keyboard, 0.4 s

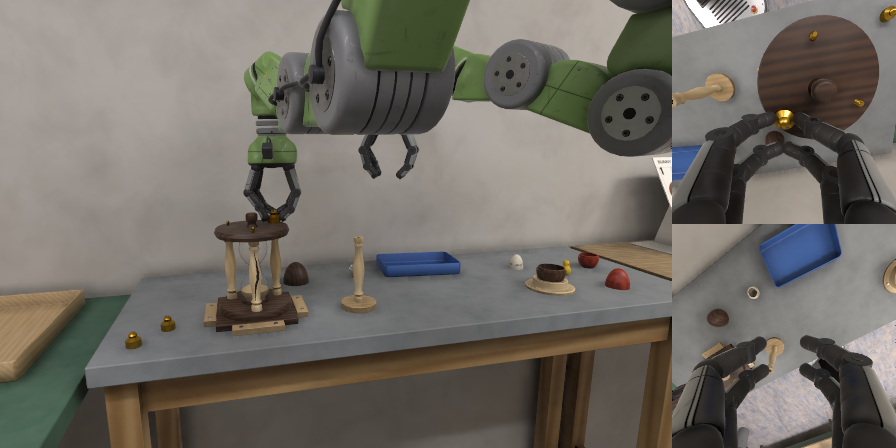R 109 72 919, 0 100 0, 96 0 -29, 37, tips 18 -27 147, 18 26 147, -18 26 147, -18 -26 147. L -121 147 853, 0 100 0, -100 0 0, 18, tips 19 17 146, 18 -17 146, -18 -6 143, -18 6 143. Base. Camera 334, 0 20 98, 100 1 0

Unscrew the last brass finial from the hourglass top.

L> a5 s1 q14 thumb 0 12 4 index 0 -15 5 middle 0 -5 2 ring 0 5 2
